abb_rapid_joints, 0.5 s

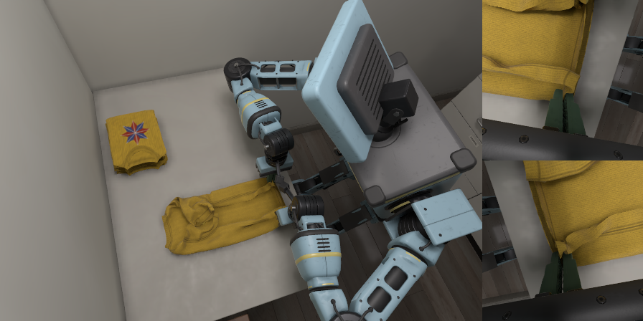R joints 103 33 -81 135 76 -91 10, 332 -72 37, 0 16 -99, 100 -1 0, 4. L joints 118 34 -96 136 79 -77 14, 329 71 38, 1 -17 -99, -100 0 -1, 3. Torso joints 338. Base. Camera 646 291 1053, -21 -40 -89, -95 30 8
T_ROB_R: MoveAbsJ [102.6,33.3,-81.3,135.3,75.8,-90.6,10.0], vmax, fine, tool0;
T_ROB_R: g_MoveTo 4.2;
T_ROB_L: MoveAbsJ [118.0,33.7,-96.4,136.3,78.9,-76.9,13.7], vmax, fine, tool0;
T_ROB_L: g_MoveTo 3.2;
Set_torso [337.7];
Set_base [0.0,0.0,0.0];

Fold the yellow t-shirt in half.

T_ROB_R: MoveAbsJ [110.0,33.7,-74.2,131.0,87.6,-92.5,6.6], vmax, fine, tool0;
T_ROB_R: g_MoveTo 0.0;
T_ROB_L: MoveAbsJ [124.3,35.0,-88.8,132.1,91.4,-80.1,7.6], vmax, fine, tool0;
T_ROB_L: g_MoveTo 0.0;
